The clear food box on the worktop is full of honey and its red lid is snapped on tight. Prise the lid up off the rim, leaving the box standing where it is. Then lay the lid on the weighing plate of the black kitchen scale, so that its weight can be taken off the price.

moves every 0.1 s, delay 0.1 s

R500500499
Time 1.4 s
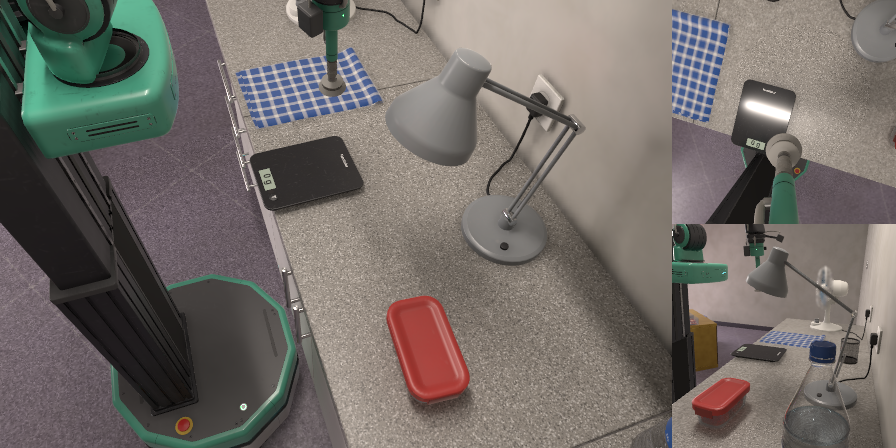C553 R496628414501599513563509423040e438505400

R500501495500501499500
R499503489500504497500
R498505480500507495500
R497508470499510493500
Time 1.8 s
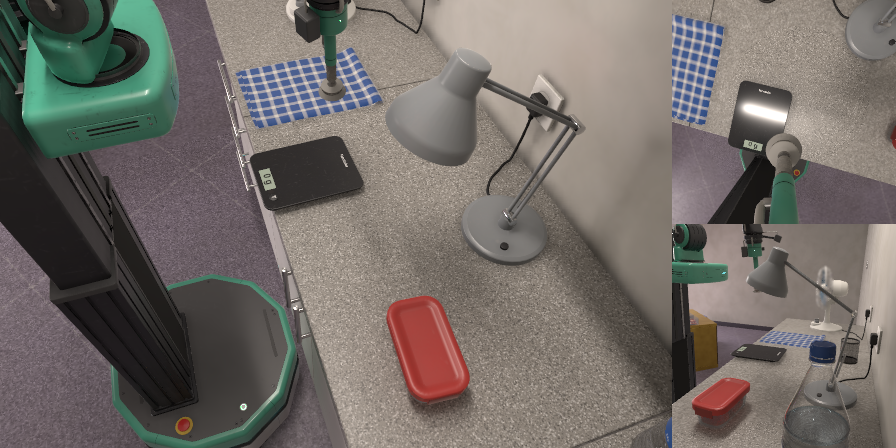C553 R496629411505599512560507421040e437505399

R497510463498513491500
R497511459497515490500
R497512457496516491500
R497513456495516492500
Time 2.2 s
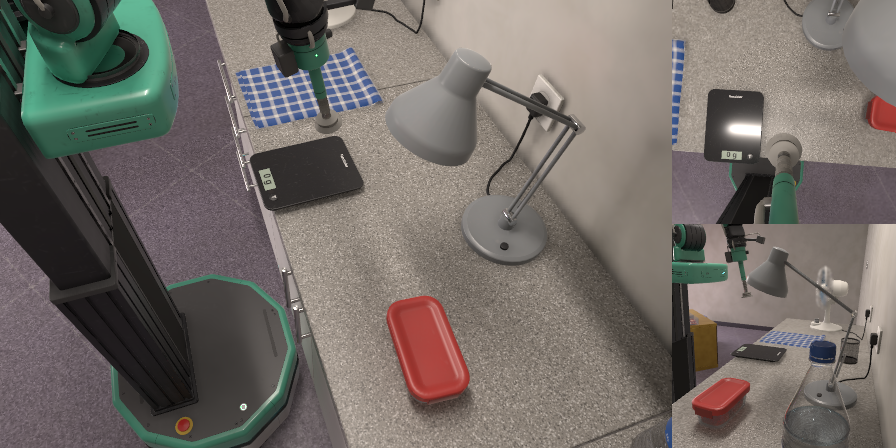C553 R495634395520598507543498410040e433504396

R497514454495517492500
R497514453495517492500
R496514451495517493500
R496515448496517495500
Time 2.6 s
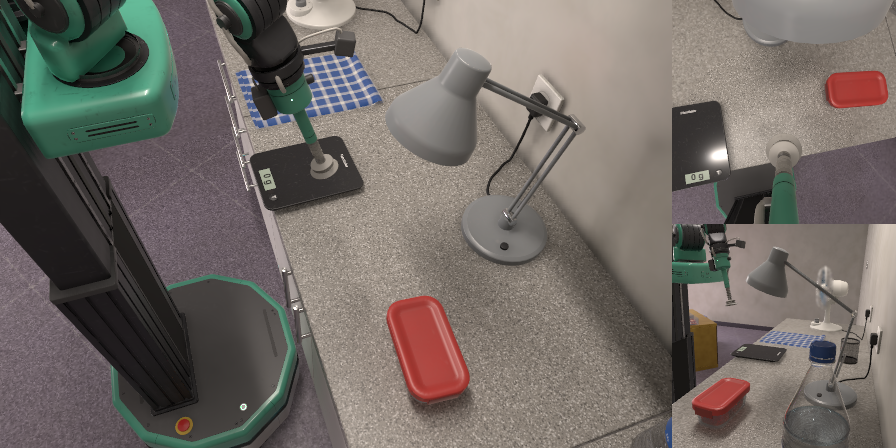C553 R494639376531595495519488402040e433506392

R496516448496517496500
R496517449496516496500
R500518449497514496500
R505519451497512497500
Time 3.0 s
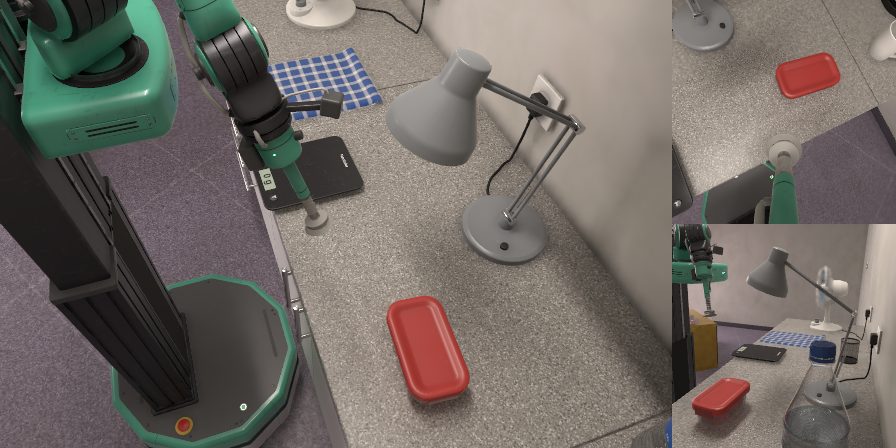C553 R492646353535592482494483402040e433514388

R514521456497509498500
R524523461497506498500
R534523469498502498500
R541522479498499498500
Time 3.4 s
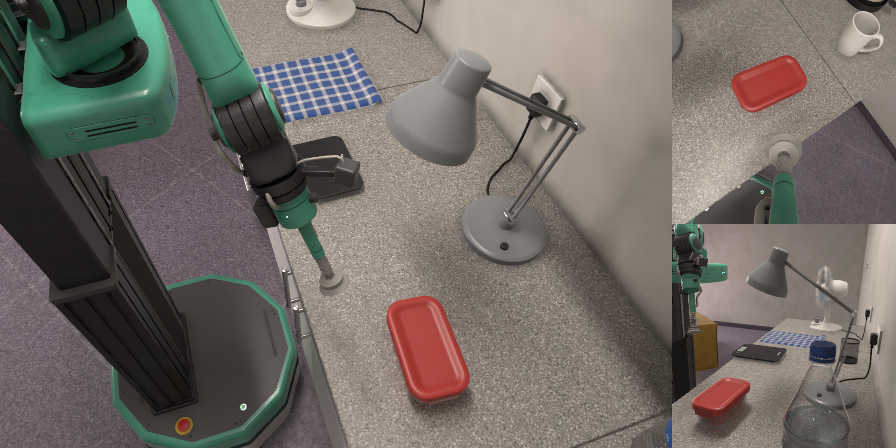C553 R500655334536590475481481404040e439526379

R545520487498496499500
R544517494499495499500
R537513498500496499500
R527508500500497499500
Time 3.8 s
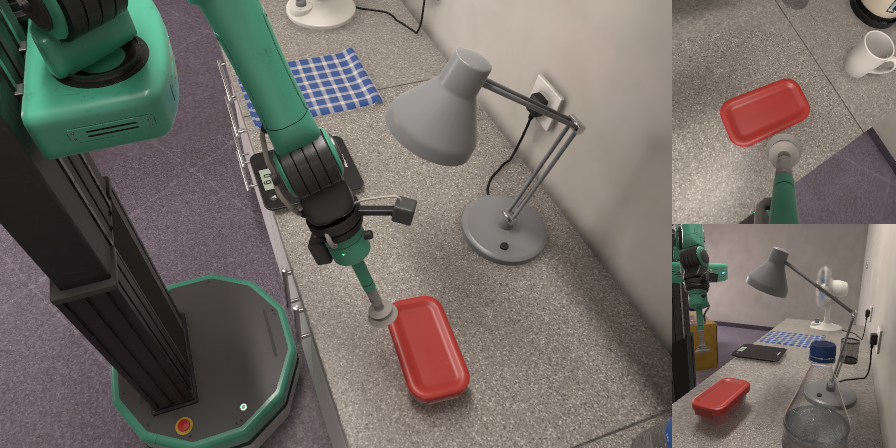C553 R518664329538589476486480403040e453536371

R515504501
R506501501
hold
hold
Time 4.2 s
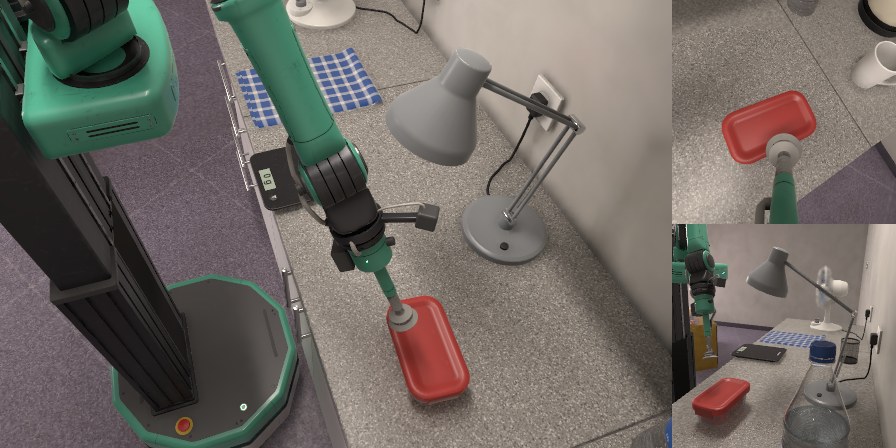C553 R524666329539589476488480403040e459539369

hold
hold
R503504500501499502500
R506508500502499504500
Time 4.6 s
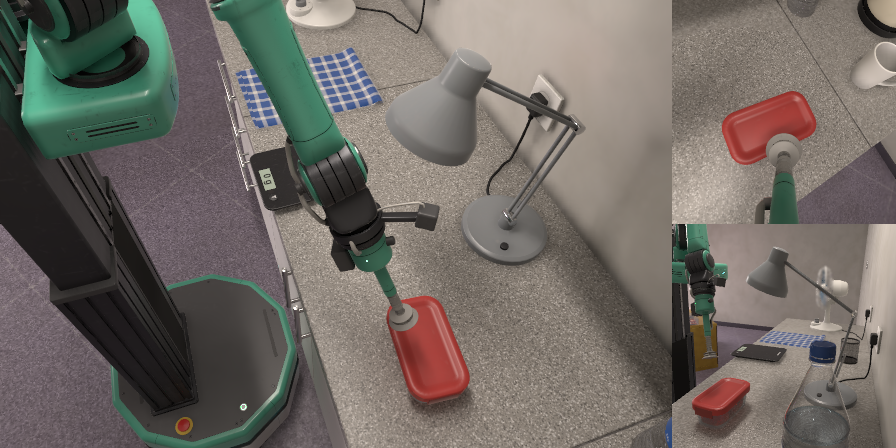C553 R524665329539589477488480403040e459539369

R506509500
R505507500501500502500
R503504501501499502500
R503503500501499502500
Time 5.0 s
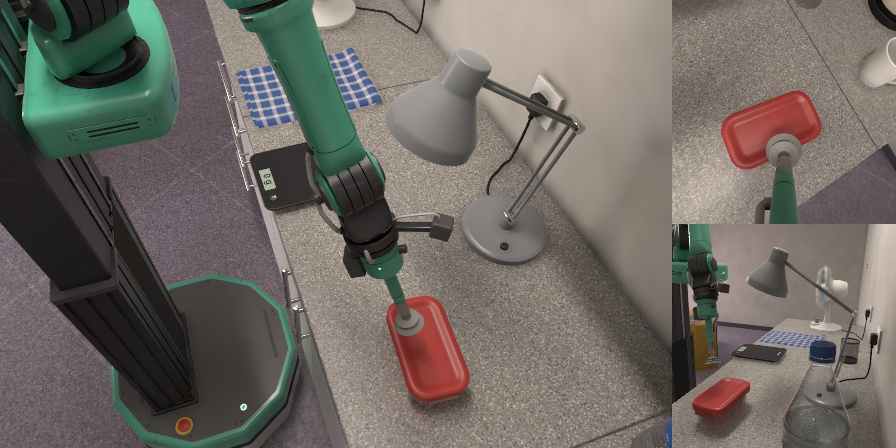C553 R526669329535591479490482402040e466538365

R505503499501500502500
R503505501501500502500
R503506502501499502500
R504504501501499502500
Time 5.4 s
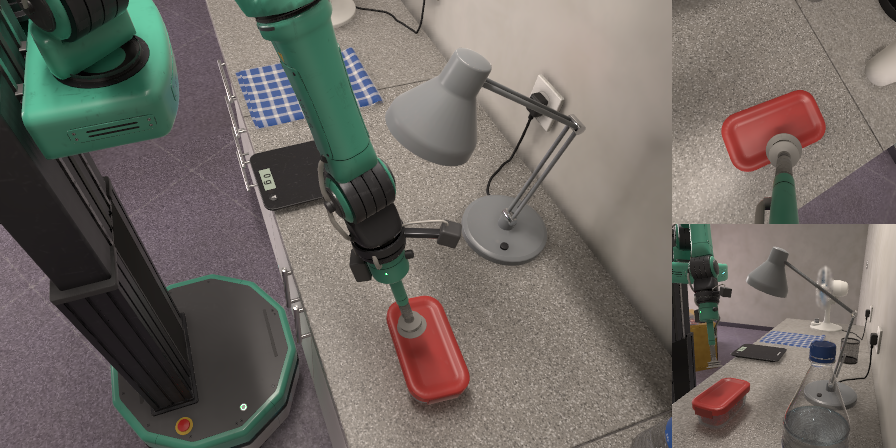C553 R528672329532593481492483402040e472539362

R503504501501500502500
R507510500502500505500
R514522500504499509500
R517529498504499510500
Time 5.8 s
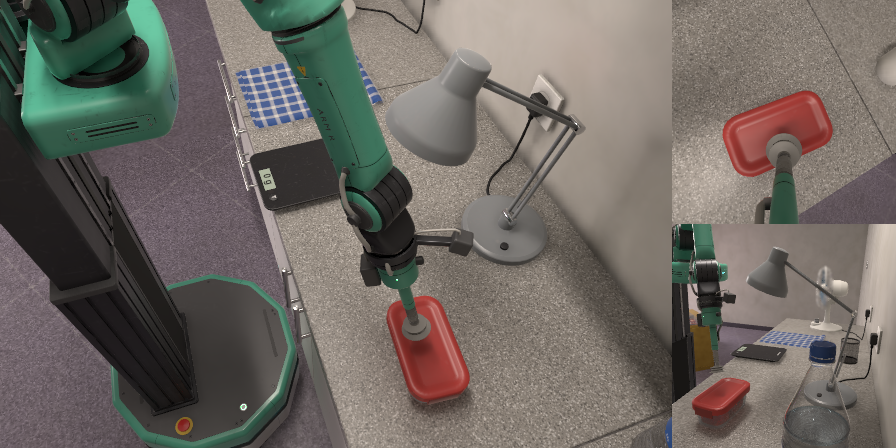C553 R532677329525596486494487401040e476546361

R512528498503499507500
R507522499502499504500
R503515499
R501509499
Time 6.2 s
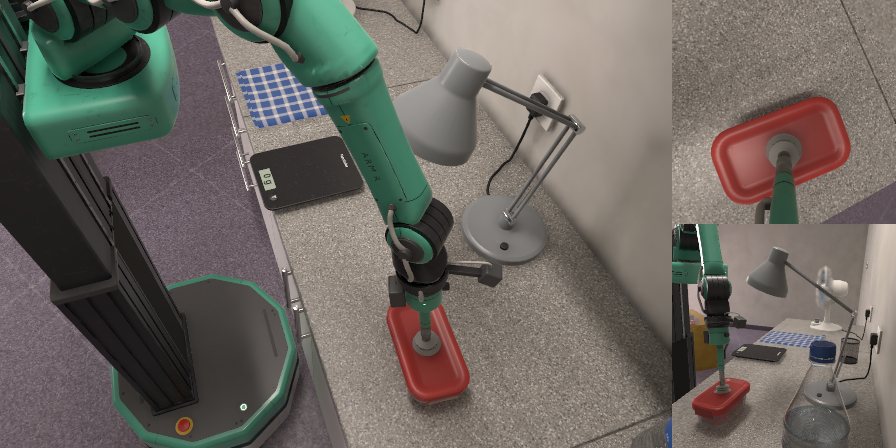C553 R536687328517598489496490401040e480556360

R500507500
R498499501500500500460
R495483503
R494475503
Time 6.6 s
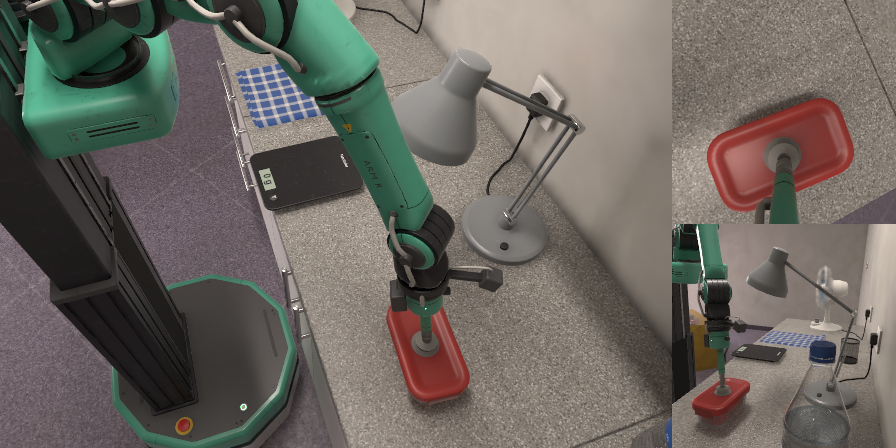C553 R536686329517598490496490401000e480556360

R496483502
hold
hold
hold
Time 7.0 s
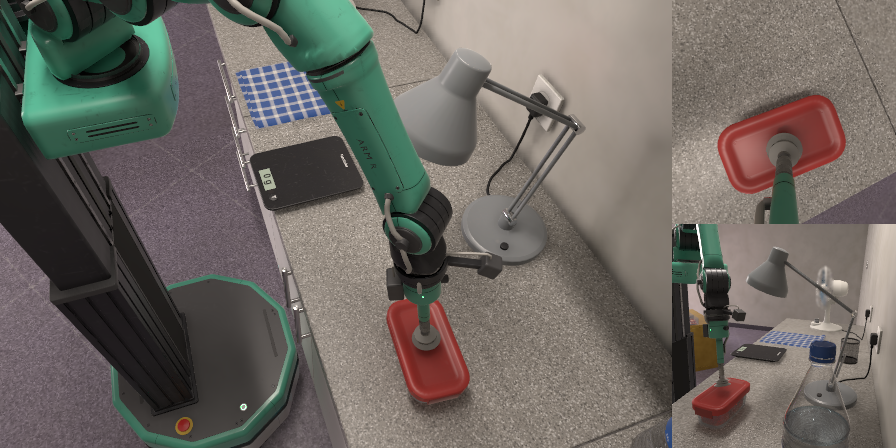C553 R535682329518598489496490401000e479553360

hold
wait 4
R499498500
hold
hold
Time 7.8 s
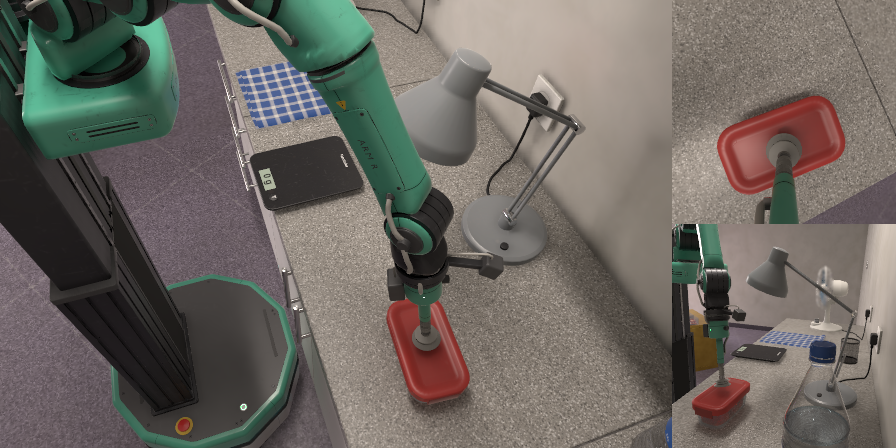C553 R535682329518598489496490401000e479553360

hold
R499504501500500500540
R500508501
R500510500
R501509499500500499500
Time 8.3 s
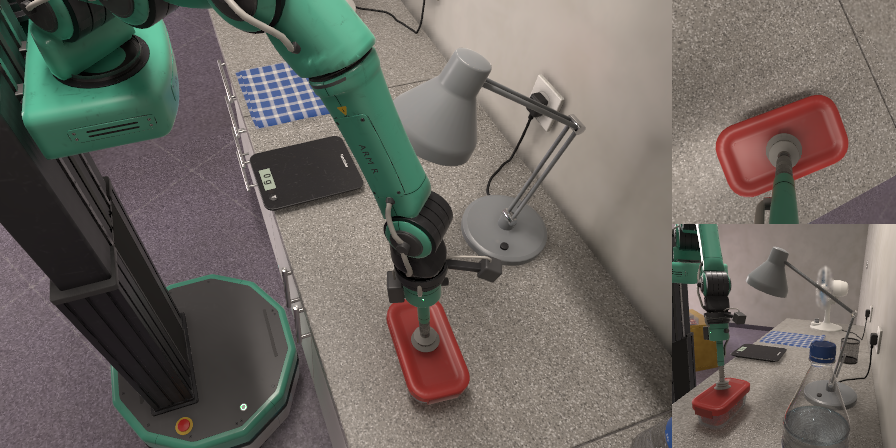C553 R535684329517598490496490401040e480554360

R501509499
R501510500
R501509500
R499506501500500500460
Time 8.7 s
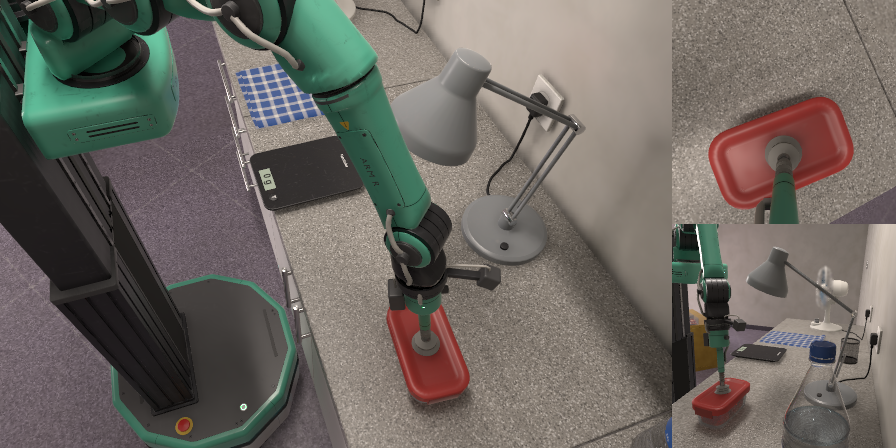C553 R536688328518598490496490401040e481558359

R496490502
R494475503
R495479502
R497491501
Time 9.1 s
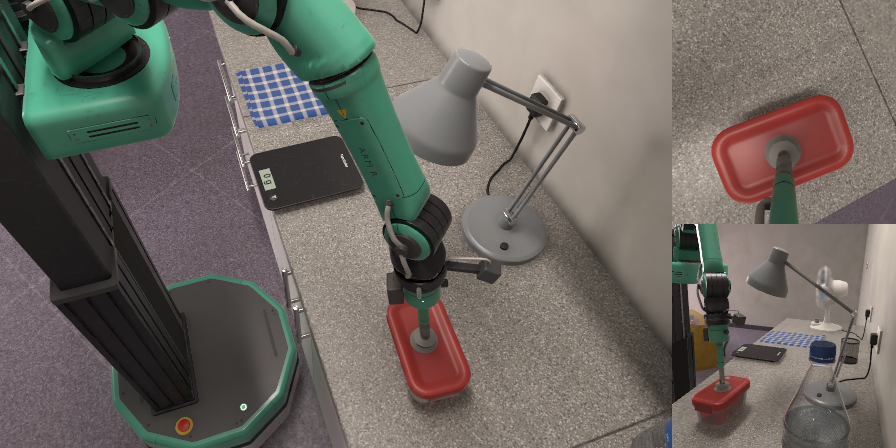C553 R535683329518598489496490401000e480555360

hold
R505502498
hold
hold
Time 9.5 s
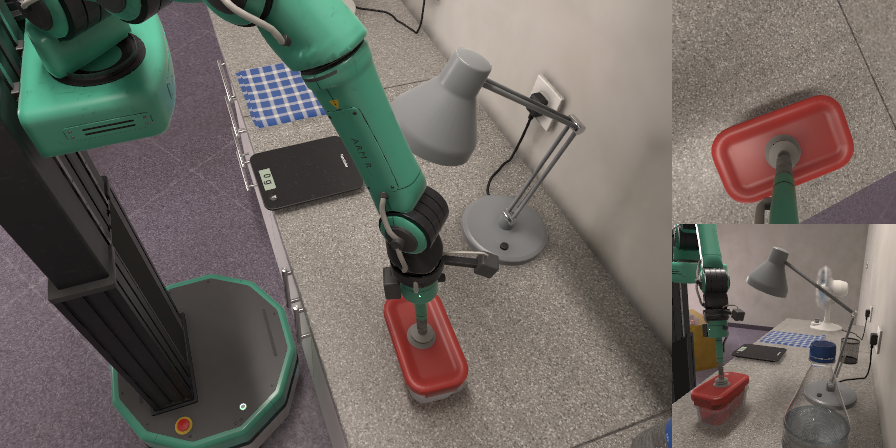C553 R534682330518598490496490401000e479554360

hold
hold
hold
hold
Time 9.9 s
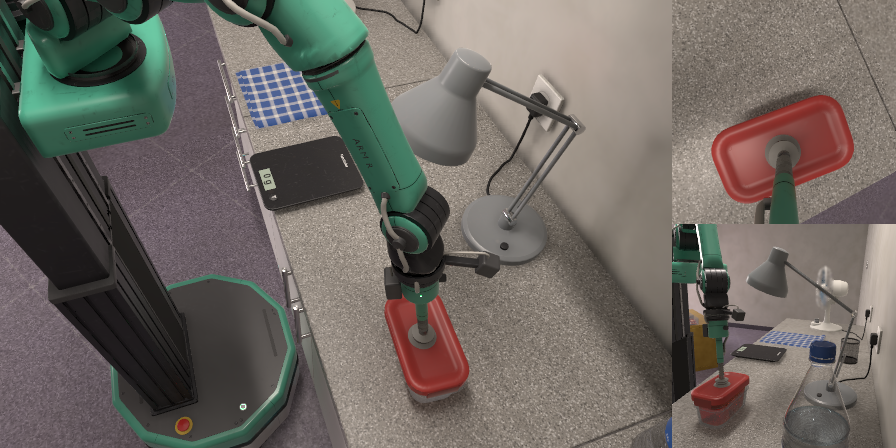C553 R534682330518598490496490401000e479553360

R503502498
R504502498
hold
R502501499
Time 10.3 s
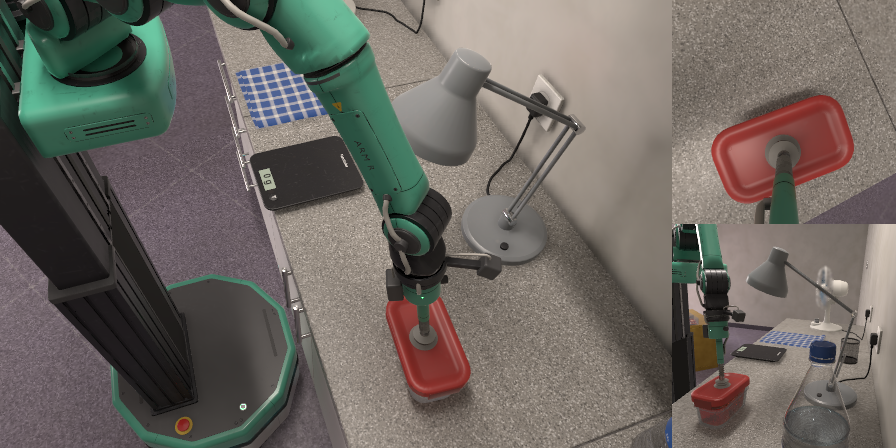C553 R535682329518598490496490401000e480554360

hold
hold
R500493500499500499500
R495485501499500498500
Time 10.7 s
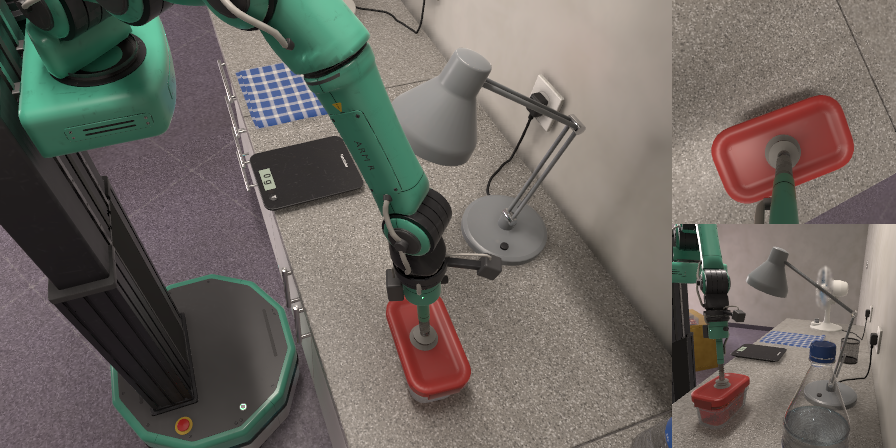C553 R534681329518598489496490401000e479553360

R482481504497501495500
R468484507496503493500
R458489511495503491500
R452494513494503490500
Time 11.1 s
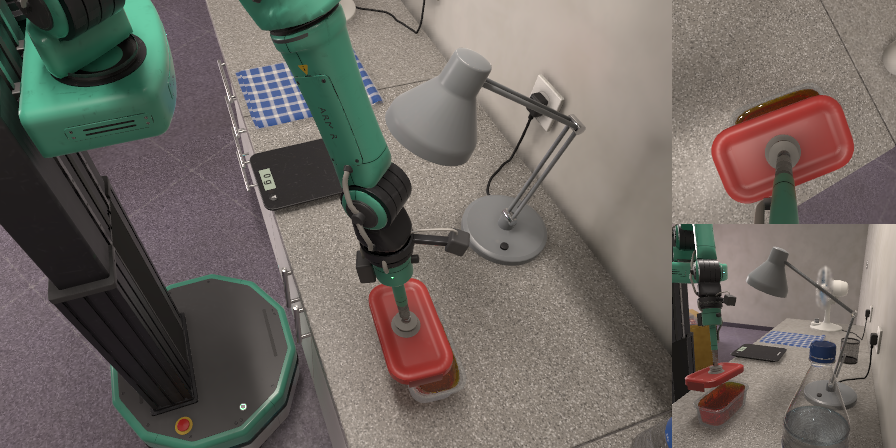C553 R524675332526595484492486401000e475543361

R451497518494503490500
R455498524494501491500
R463499532495498493500
R471500541497495495500
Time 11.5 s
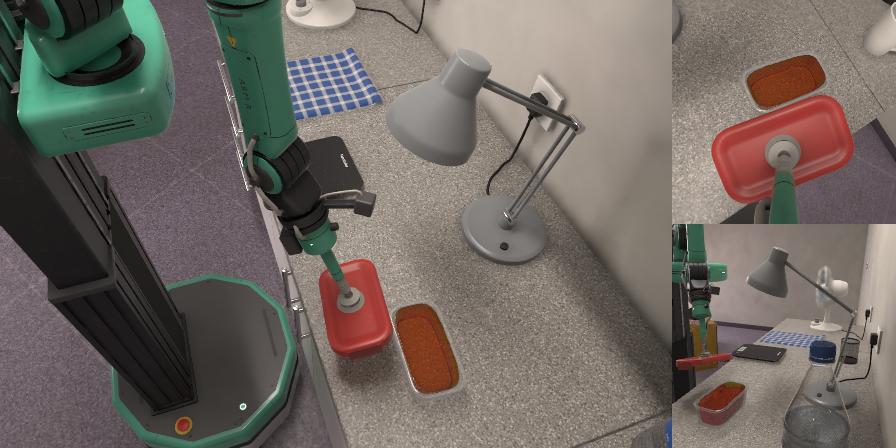C553 R503673341539589475488479403000e468534363

R481501547499491498500
R488502551500488499500
R491503553500485500500
R492503553500484501500
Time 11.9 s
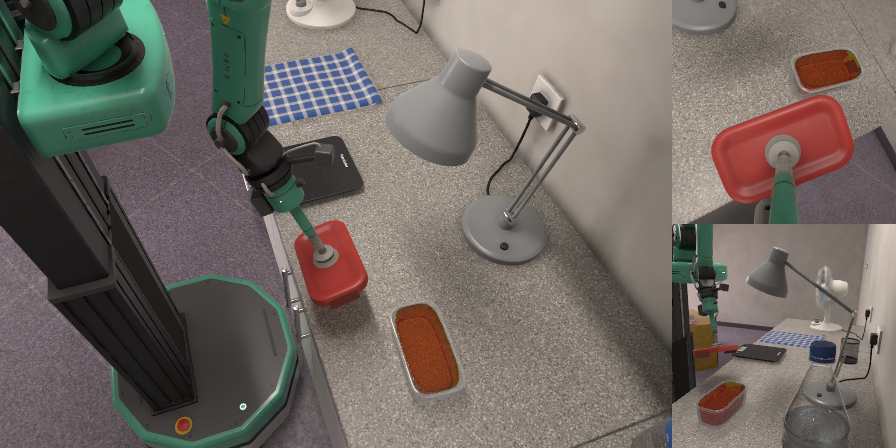C553 R494673365545587481504476403000e473535374

R492503553501483501500
R492504553501482501500
R494505551501482502500
R495505549501481504500
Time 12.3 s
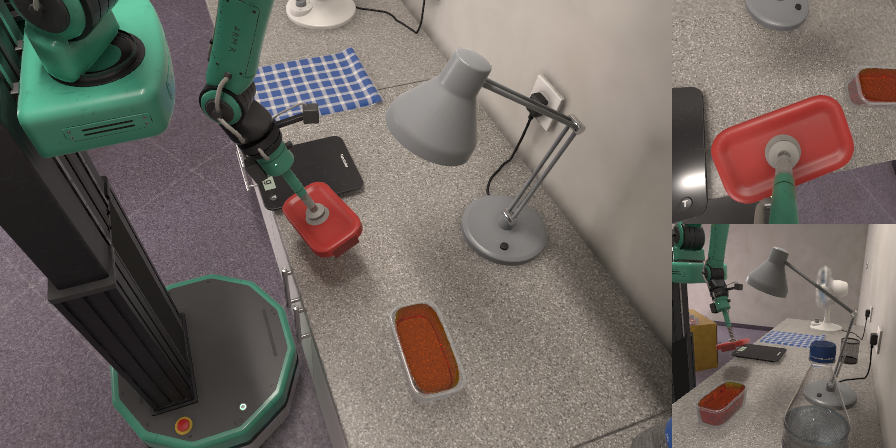C553 R490674386546588491526477406000e477536386

R495506547501481505500
R496507546500482506500
R498508544500483507500
R499509543499483508500
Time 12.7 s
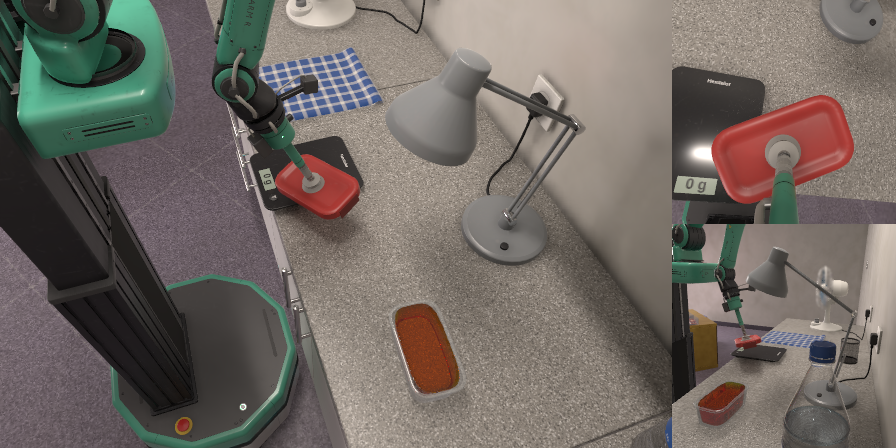C553 R488677409538593504555481419000e477536407

R499510542498484509500
R499510541497485510500
R500510539497486510500
R501510534497488509500
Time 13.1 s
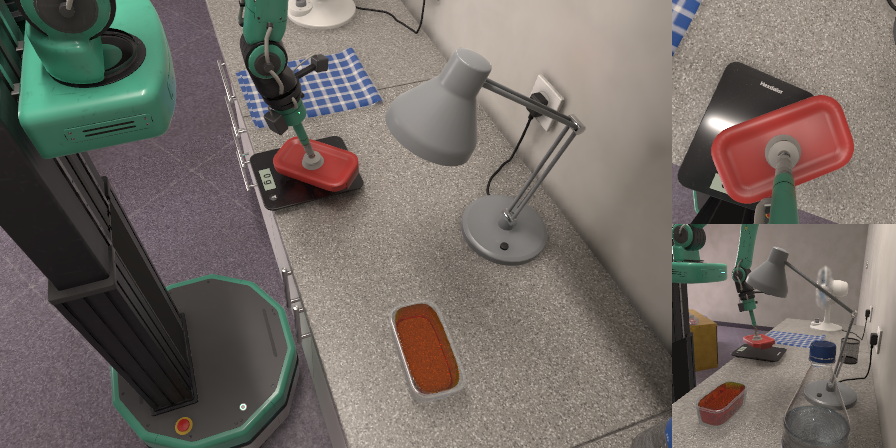C553 R487682427523597506575487435000e474536422

R501509526497491507500
R501506517498494505500
R501503508
R502500502501499500500
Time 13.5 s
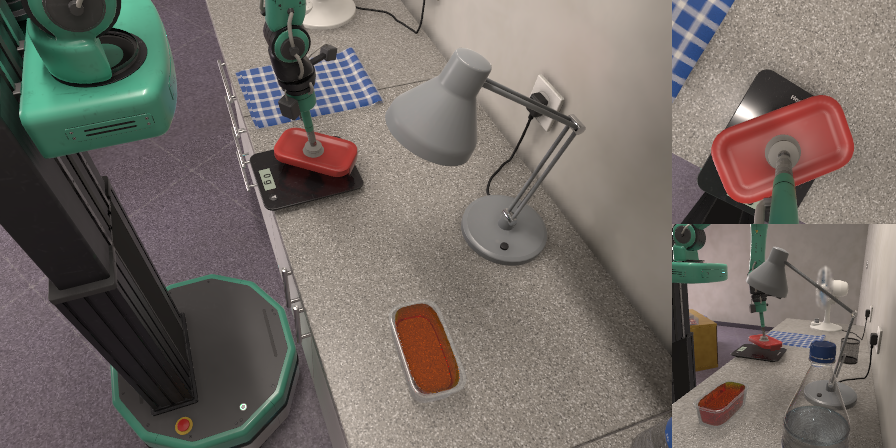C553 R487685435514599505581491443000e473538428

hold
hold
R500506498
R498513497
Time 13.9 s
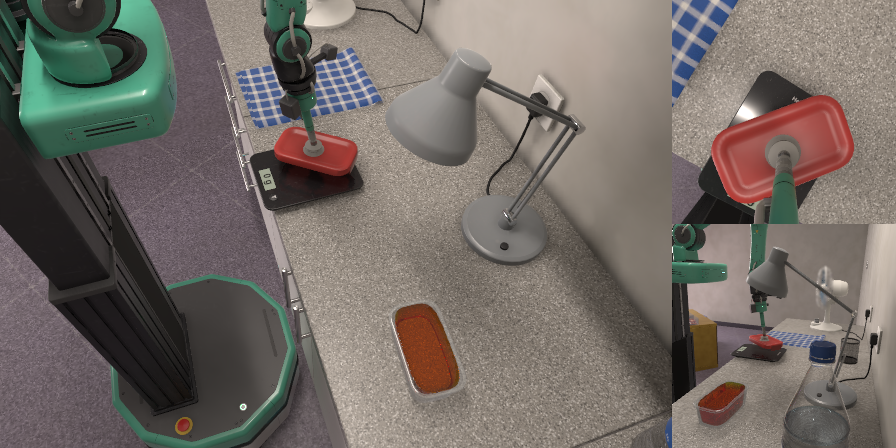C553 R487685435514599505582491443000e473538428

R497518497
R498518497
R499515498
R501509499
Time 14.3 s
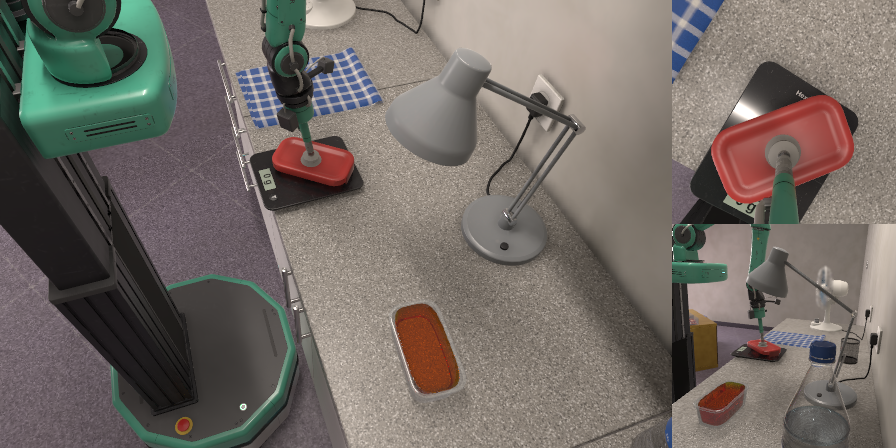C553 R486692434514599505582491443000e476544429

R501504499
R500504499
hold
hold
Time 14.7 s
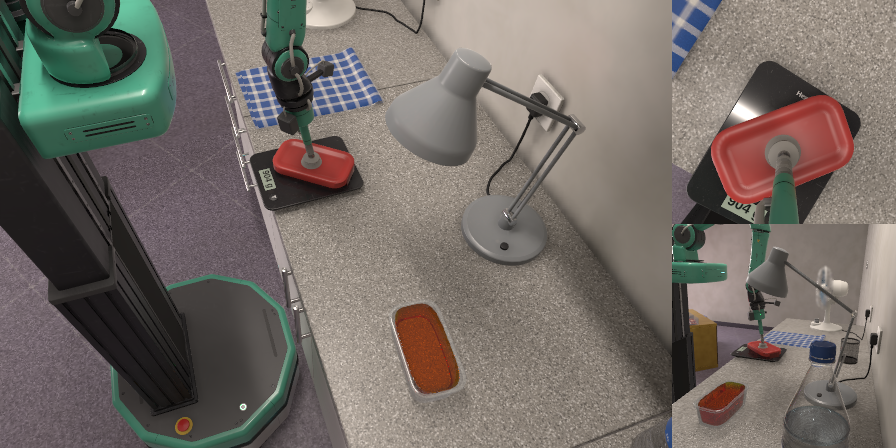C553 R486693434514599506582492443000e477546429

R500503499499500500530
Re496503499
hold
hold
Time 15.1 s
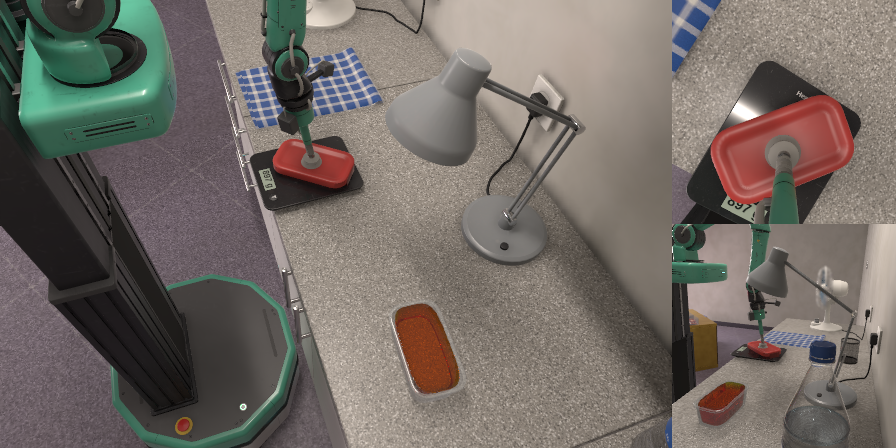C553 R486693434514599506582492443040e477546429

hold
hold
R498495498
R497487498
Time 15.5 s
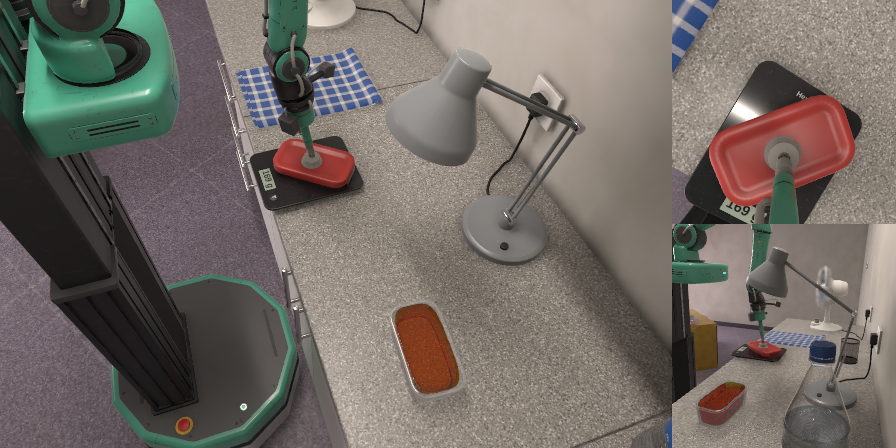C553 R486694434514599505582491443040e477547430

R496476498502500498500
R495464497504500494500
R493458495506500490500
R493458495507500487500
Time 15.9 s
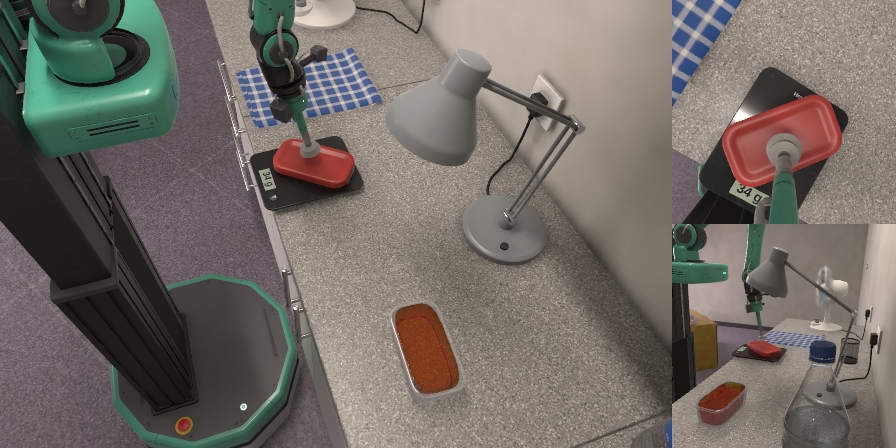C553 R484682434520598509581488443040e472537427

R494464496507500488500
R496475498505500491500
R498486499503500494500
R500495499
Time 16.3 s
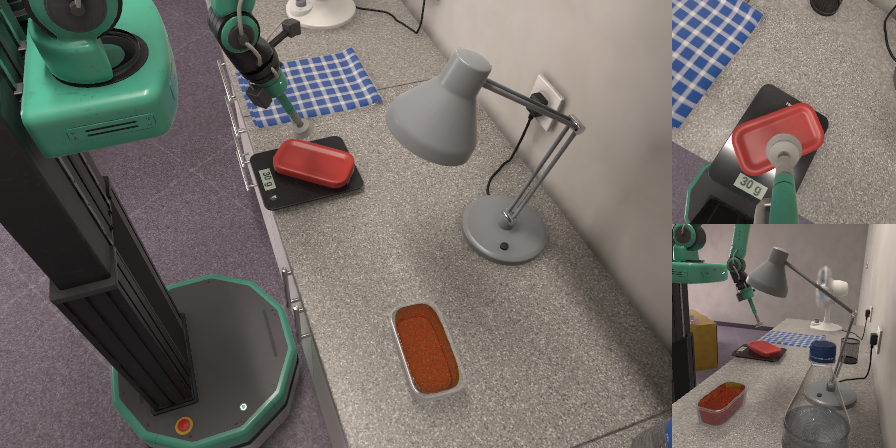C553 R482668432536592518578480441040e463526423

Re490498493
Re490498493
hold
hold
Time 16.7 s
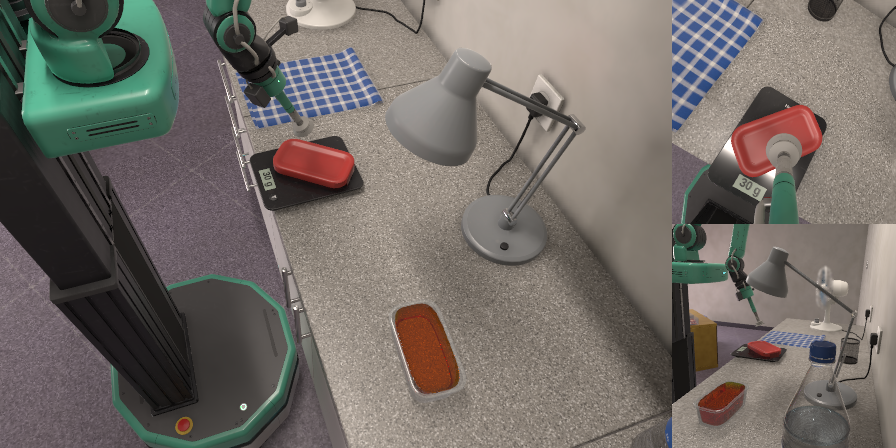C553 R482668432537591518578480441040e462526422

hold
R499499499
hold
R499499499
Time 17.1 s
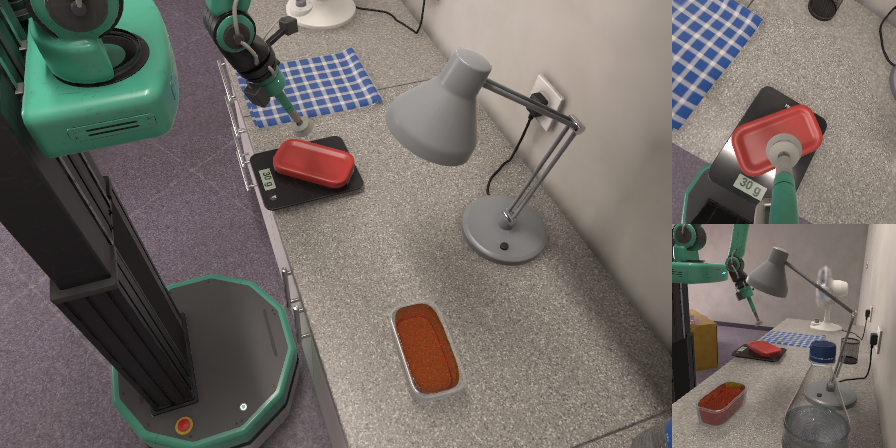C553 R482667432536591518578480441040e462526422

R499499499
hold
hold
hold
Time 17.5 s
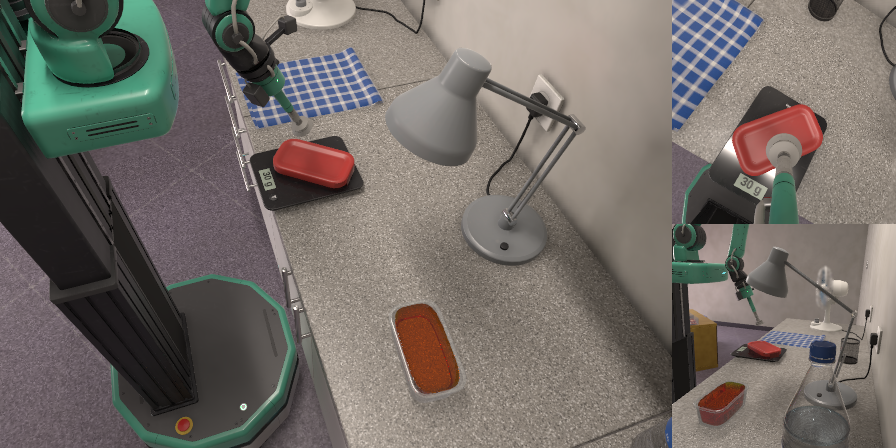C553 R481667432537591518578480441040e462525422

hold
hold
Re495499496
hold
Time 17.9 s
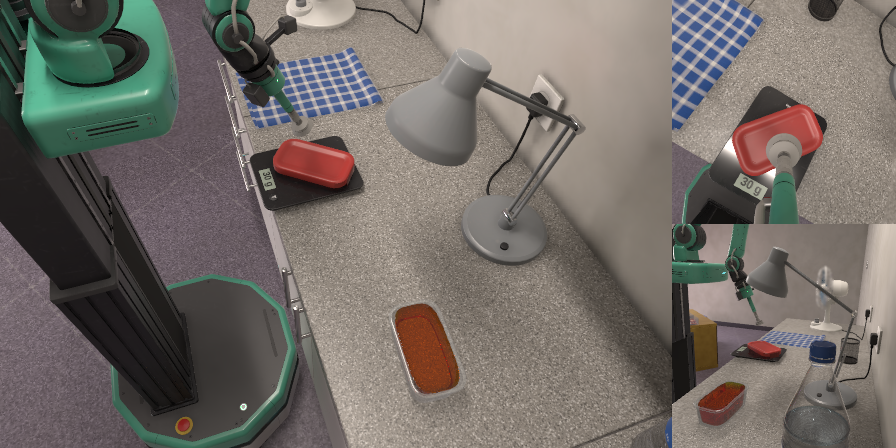C553 R481667432536591518578480441040e462525422

Re495499496
hold
hold
hold
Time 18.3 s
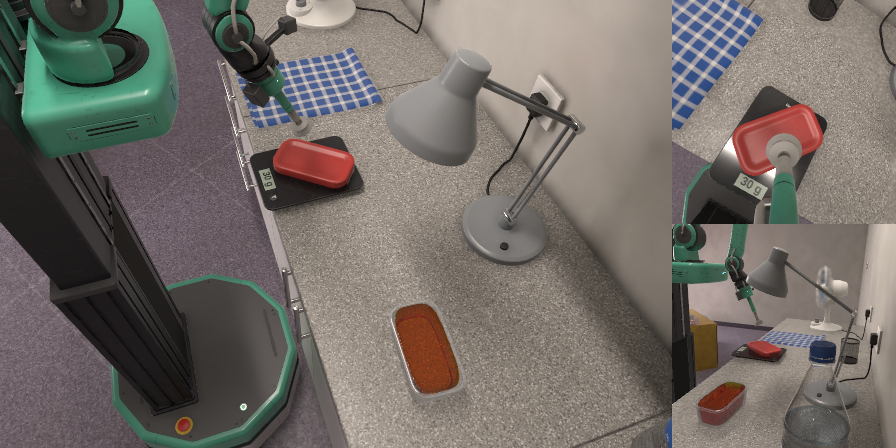C553 R481667432536591518578480441040e461525421

hold
hold
hold
hold
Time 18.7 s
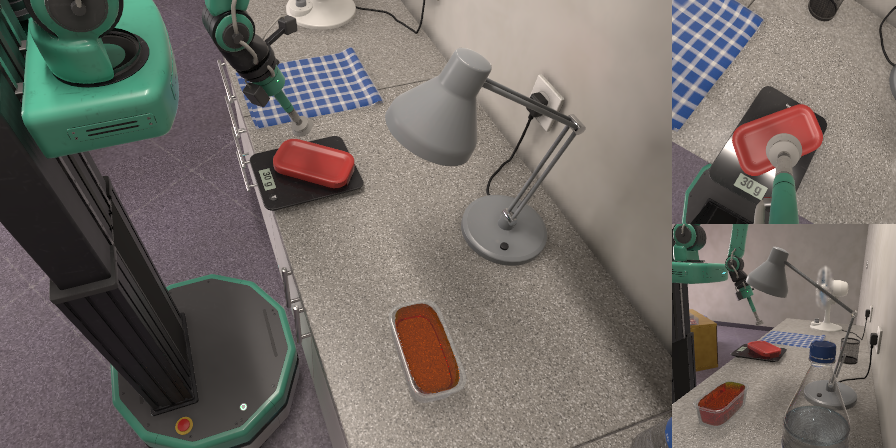C553 R481667432536591518578480441040e461525421

done
